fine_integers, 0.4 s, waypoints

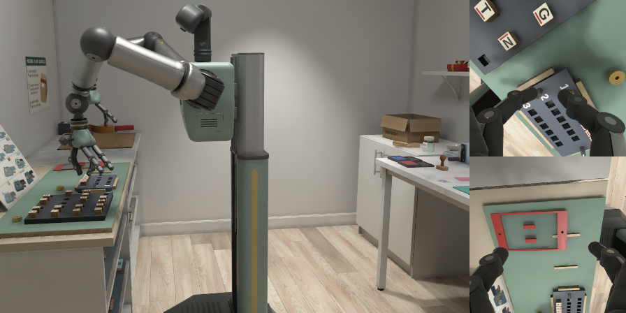R 511 -411 202, -1 0 -100, -100 -1 1, 100, tips 0 -59 145, 23 101 130, 0 58 147, -23 102 129. L 479 84 95, -5 3 -100, 80 -59 -6, 24, tips 0 22 145, 23 -102 130, 0 -20 146, -23 -103 129. Base. Camera 216 1772 454, -15 -97 -19, -99 16 0
51141,-41103,20178,22280,-22039,-13,9986,0,-5938,14538,2303,10129,13043,0,5818,14664,-2303,10220,12931,47905,8443,9474,-27609,-13918,422,2382,0,2162,14460,2303,-10164,13012,0,-1991,14644,-2303,-10269,12914,0,0,0

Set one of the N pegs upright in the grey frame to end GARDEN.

51140,-41117,20176,22277,-22036,-2,10001,0,-5965,14530,2303,10325,12923,0,5859,14686,-2303,10228,12922,46954,12505,9425,-29854,-7661,378,2380,0,2137,14477,2303,-10322,12847,0,-1992,14639,-2303,-10250,12935,5,-9,-5
